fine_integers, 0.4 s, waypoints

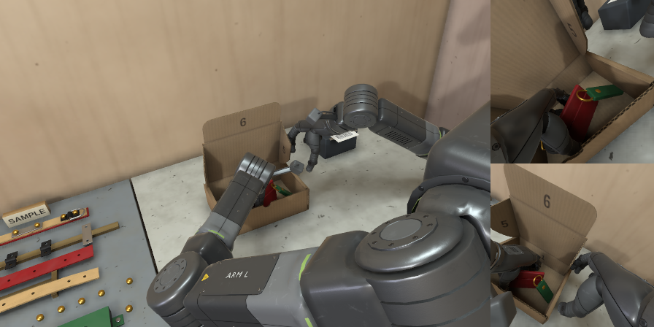R 472 -109 133, 15 24 -96, 97 -20 11, 68, tips 15 5 125, 22 89 125, 6 88 125, -10 40 66, -21 40 59. L 518 14 17, 2 -1 -100, -90 44 -2, 84, tips 13 3 124, 24 -97 125, 7 -95 125, -10 -40 66, -21 -39 60. Base. Camera -44 433 658, 66 -47 -58, -63 -77 -10
47187,-10930,13287,-23372,-19264,-4154,6837,1515,536,12459,2176,8932,12504,642,8813,12524,-983,3980,6585,-2143,3952,5908,51842,1435,1657,-16628,26510,-225,8399,1294,297,12416,2413,-9691,12513,661,-9512,12534,-980,-4047,6634,-2101,-3926,5977,0,0,0

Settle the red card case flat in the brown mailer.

50892,-8381,14471,-23454,-19766,-4841,6402,1525,500,12456,2461,8224,12531,639,8836,12525,-988,3988,6628,-2121,3961,5902,51622,1690,-33,-16764,26578,2,8352,1771,-382,12512,2418,-9681,12515,561,-10712,12534,-985,-4064,6624,-2074,-3929,5980,-2,21,0
